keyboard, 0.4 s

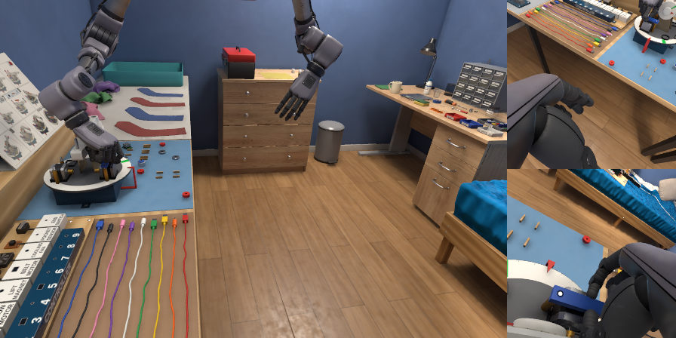R -424 449 844, -7 100 1, 100 7 -7, 5, tips 15 31 108, 22 58 109, 5 45 64, -12 42 58, -28 40 52. L 129 300 1084, -36 81 47, 39 -32 86, 96, tips 15 12 123, 26 -105 124, 5 -106 125, -16 -106 122, -40 -102 103. Base. Camera 568, 2 46 89, 100 -5 0

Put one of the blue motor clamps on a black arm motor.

R> f3 x5 thumb 0 1 -1
